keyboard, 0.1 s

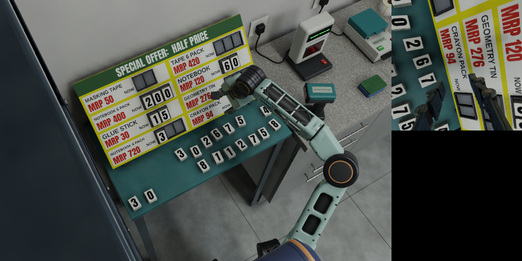R 122 1197 777, -19 93 32, -50 -37 78, 50. Base. Camera 1334, 1 87 48, 100 -2 0

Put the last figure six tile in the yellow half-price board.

> a6 f19 s16 k5 l3
